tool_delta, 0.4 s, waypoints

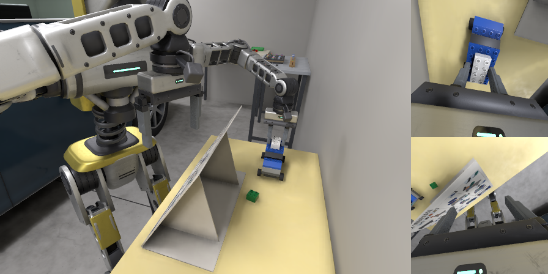R -60 211 437, 0 100 0, -71 0 -71, 110. L 278 419 802, 0 100 0, -95 0 32, 41. Base. Camera 532, 1 45 89, 100 -3 0

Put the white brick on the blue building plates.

R500500500 L475504483501500494500 B500500500
